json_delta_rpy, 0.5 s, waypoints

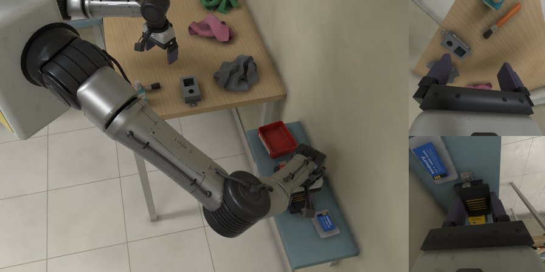R 384 -570 71, 0 -1 -100, -80 59 0, 49. L 477 47 187, 0 0 -100, 0 100 0, 94. Base. Camera -227 -784 1133, 45 41 -79, 66 -75 -2

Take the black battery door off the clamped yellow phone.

{"right": {"position": {"x": -62.9, "y": -37.4, "z": -30.2}, "rotation": {"roll": 0.6, "pitch": -0.2, "yaw": 0.0}, "grip": 0.42}, "left": {"position": {"x": -0.1, "y": 0.1, "z": 0.0}}, "base": {"forward": 0.0, "left": 0.1, "turn_left": 0.0}}
